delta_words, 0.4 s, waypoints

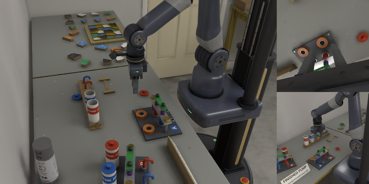R -1 658 974, 1 100 0, -10 0 99, 39. Base. Camera 808, 1 57 82, 100 -2 0

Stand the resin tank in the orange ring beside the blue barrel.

R left 150 down 9 away 9 cw 19 tipleft 1 open 17 B500500500
